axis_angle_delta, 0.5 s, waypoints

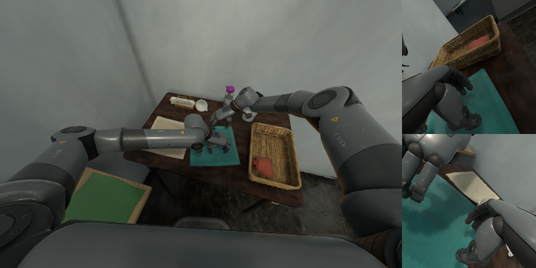R 626 -82 774, -1 2 -100, -9 100 2, 55, tips 17 11 124, 27 82 125, 6 82 125, -16 82 121. L 466 -63 775, -1 -2 -100, -21 98 -2, 52, tips 16 -12 123, 27 -81 125, 6 -81 125, -16 -81 121. Base. Head 3 53. Camera 125 3 1357, 60 3 -80, 5 -100 0

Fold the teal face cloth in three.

right position: 0.0 0.1 -2.9; gripper: 5.4; thumb: 0.0 0.0 0.0; index: 0.0 0.0 0.0; middle: 0.0 0.0 0.0; ring: 0.0 -0.1 0.0
left position: -2.5 -3.7 -2.6; rotation: -0.02 0.00 -1.00 7.0; gripper: 5.3; thumb: 0.1 0.1 0.0; index: 0.0 0.0 0.0; middle: 0.0 0.0 0.0; ring: 0.0 0.0 0.0
base: 0.0 0.0 0.0
